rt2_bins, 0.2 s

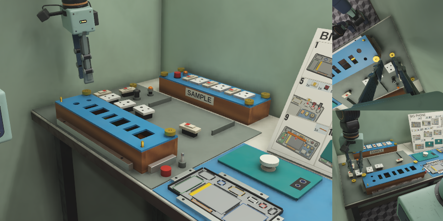R 429 234 908, 10 3 -99, 23 97 5, 33. Base. Camera -69 -619 1200, 64 67 -38, 73 -68 2

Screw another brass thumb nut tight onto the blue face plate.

0 130 133 128 120 124 194 194 128 128 128
